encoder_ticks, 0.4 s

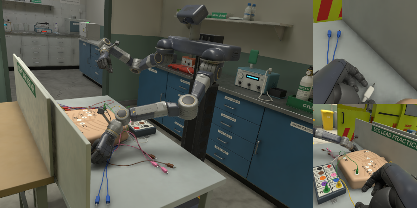R joints 79 70 -56 84 118 -96 -23, 415 -322 258, -19 50 -85, 75 63 21, 11, tips 15 28 124, 15 65 125, 7 44 74, -10 40 66, -21 39 59. L joints 22 64 -84 45 18 -49 137, 764 225 18, 63 -32 -71, -34 -93 12, 17, tips 15 -25 125, 16 -69 125, 6 -43 74, -10 -40 66, -21 -39 60. Torso joints 544. Base. Camera 1071 1078 590, -57 -76 -33, -82 57 10
2945,2842,1411,3003,3387,956,1787,11,15,28,124,15,65,125,7,44,74,-10,40,66,-21,39,59,2296,2778,1098,2562,2249,1489,3607,17,15,-25,125,16,-69,125,6,-43,74,-10,-40,66,-21,-39,60,544,0,0,2048

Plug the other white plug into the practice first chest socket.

2943,2842,1410,3002,3387,956,1786,12,15,28,124,15,65,125,7,44,74,-10,40,66,-21,39,59,2284,2775,1100,2542,2246,1500,3610,15,15,-28,125,15,-68,126,6,-44,74,-10,-40,66,-21,-39,60,544,0,0,2048
